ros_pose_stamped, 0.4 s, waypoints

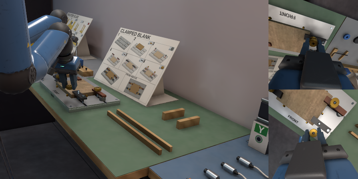R 385 144 85, 29 29 -91, 71 -70 0, 28. L 421 361 85, 0 0 -100, -9 100 0, 28. Base. Camera -15 -838 429, 55 77 -31, 83 -56 8
right_pose: {position: {x: 0.3850, y: 0.1436, z: 0.0853}, orientation: {x: -0.902, y: -0.377, z: -0.193, w: 0.082}}
right_gripper: {position: 0.0283}
left_pose: {position: {x: 0.4206, y: 0.3613, z: 0.0854}, orientation: {x: 0.043, y: -0.999, z: 0.001, w: 0.000}}
left_gripper: {position: 0.0283}
base: {forward: 0.0000, left: 0.0000, turn_left: 0.000}

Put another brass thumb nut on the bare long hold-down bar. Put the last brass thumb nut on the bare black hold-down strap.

right_pose: {position: {x: 0.4226, y: 0.1439, z: 0.0862}, orientation: {x: -0.902, y: -0.377, z: -0.193, w: 0.082}}
right_gripper: {position: 0.0000}
left_pose: {position: {x: 0.4928, y: 0.3614, z: 0.0844}, orientation: {x: 0.043, y: -0.999, z: 0.001, w: 0.000}}
left_gripper: {position: 0.0000}
